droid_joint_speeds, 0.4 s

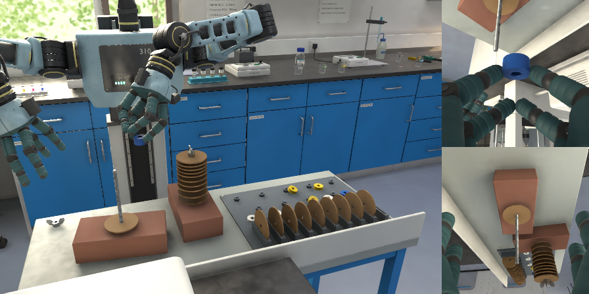R joints 119 56 -116 91 -57 73 38, 522 -232 224, 7 37 -93, -99 17 0, 112, tips 19 -66 131, 19 66 131, -19 66 131, -19 -66 131. L joints 115 25 -104 95 101 -50 -71, 543 -45 272, 37 -47 -80, 78 62 0, 22, tips 19 19 130, 19 -18 130, -19 -7 127, -19 8 127. Torso joints 678. Base. Camera 1255 -88 534, -87 28 -39, 31 95 0

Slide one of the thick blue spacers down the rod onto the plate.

[0.00, 0.00, 0.00, 0.01, 0.00, 0.00, 0.01, 0.00, 0.000, 0.000, 0.000, 0.000, 0.000, 0.000, 0.000, 0.000, 0.000, 0.000, 0.000, 0.000, -0.17, -0.37, -0.09, -0.27, -0.16, 0.16, 0.16, 0.94, 0.000, 0.000, 0.000, 0.000, 0.000, 0.000, 0.000, 0.000, 0.000, 0.000, 0.000, 0.000, 0.001, 0.000, 0.000, 0.000]
